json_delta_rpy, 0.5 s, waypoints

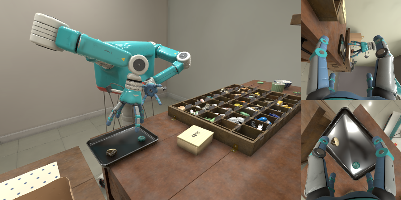R 311 -489 90, -14 -26 -96, 43 86 -29, 126, tips 0 -71 123, 71 0 124, 0 71 123, -71 0 123. L 267 -186 92, 44 -90 -4, 65 28 71, 126, tips 0 73 123, 72 0 124, 0 -73 123, -73 0 123. Camera 625 -924 373, -41 84 -35, 90 43 -3

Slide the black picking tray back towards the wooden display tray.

{"right": {"position": {"x": 6.9, "y": 8.8, "z": -45.0}, "thumb": {"thumb_x": 0.0, "thumb_y": -0.6, "thumb_z": 0.2}, "index": {"index_x": -0.9, "index_y": 0.0, "index_z": 0.2}, "middle": {"middle_x": 0.0, "middle_y": 0.1, "middle_z": -0.1}, "ring": {"ring_x": 1.0, "ring_y": 0.0, "ring_z": 0.6}}, "left": {"position": {"x": 0.4, "y": 0.2, "z": 0.2}, "rotation": {"roll": 0.0, "pitch": 0.0, "yaw": -0.4}, "thumb": {"thumb_x": 0.0, "thumb_y": 1.1, "thumb_z": -0.7}, "index": {"index_x": -0.1, "index_y": 0.0, "index_z": 0.1}, "middle": {"middle_x": 0.0, "middle_y": -0.1, "middle_z": -0.1}, "ring": {"ring_x": -0.6, "ring_y": 0.0, "ring_z": 0.0}}}
